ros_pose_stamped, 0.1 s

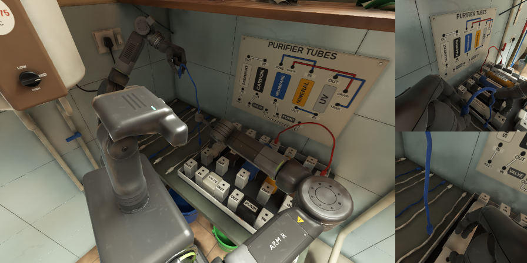R 405 182 1018, -15 32 -93, 90 44 1, 30, tips 15 24 124, 24 69 125, 6 70 125, -10 40 66, -21 39 59. L 385 400 1279, -16 -58 -80, -97 26 0, 3, tips 16 -34 124, 16 -58 126, 7 -45 63, -10 -43 56, -22 -42 51. Base. Camera 28 -249 1569, 43 63 -65, 82 -57 0
right_pose: {position: {x: 0.4049, y: 0.1821, z: 1.0181}, orientation: {x: -0.521, y: -0.834, z: -0.100, w: 0.151}}
right_gripper: {position: 0.0304}
right_thumb: {thumb_x: 0.0152, thumb_y: 0.0240, thumb_z: 0.1239}
right_index: {index_x: 0.0240, index_y: 0.0691, index_z: 0.1254}
right_middle: {middle_x: 0.0063, middle_y: 0.0698, middle_z: 0.1253}
right_ring: {ring_x: -0.0096, ring_y: 0.0404, ring_z: 0.0658}
right_little: {little_x: -0.0212, little_y: 0.0391, little_z: 0.0592}
left_pose: {position: {x: 0.3852, y: 0.4004, z: 1.2789}, orientation: {x: 0.576, y: -0.753, z: 0.192, w: 0.252}}
left_gripper: {position: 0.0025}
left_thumb: {thumb_x: 0.0160, thumb_y: -0.0340, thumb_z: 0.1238}
left_index: {index_x: 0.0164, index_y: -0.0581, index_z: 0.1258}
left_middle: {middle_x: 0.0066, middle_y: -0.0449, middle_z: 0.0630}
left_ring: {ring_x: -0.0099, ring_y: -0.0431, ring_z: 0.0557}
left_little: {little_x: -0.0218, little_y: -0.0416, little_z: 0.0507}
base: {forward: 0.0000, left: 0.0000, turn_left: 0.000}

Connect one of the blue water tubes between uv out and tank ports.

right_pose: {position: {x: 0.4065, y: 0.2162, z: 0.9901}, orientation: {x: -0.524, y: -0.831, z: -0.109, w: 0.152}}
right_gripper: {position: 0.0303}
right_thumb: {thumb_x: 0.0152, thumb_y: 0.0241, thumb_z: 0.1239}
right_index: {index_x: 0.0236, index_y: 0.0694, index_z: 0.1254}
right_middle: {middle_x: 0.0064, middle_y: 0.0698, middle_z: 0.1251}
right_ring: {ring_x: -0.0096, ring_y: 0.0405, ring_z: 0.0656}
right_little: {little_x: -0.0210, little_y: 0.0391, little_z: 0.0593}
left_pose: {position: {x: 0.3855, y: 0.4003, z: 1.2789}, orientation: {x: 0.576, y: -0.753, z: 0.193, w: 0.253}}
left_gripper: {position: 0.0000}
left_thumb: {thumb_x: 0.0164, thumb_y: -0.0481, thumb_z: 0.1189}
left_index: {index_x: 0.0184, index_y: -0.0430, index_z: 0.1202}
left_ring: {ring_x: -0.0100, ring_y: -0.0433, ring_z: 0.0554}
left_little: {little_x: -0.0215, little_y: -0.0416, little_z: 0.0507}
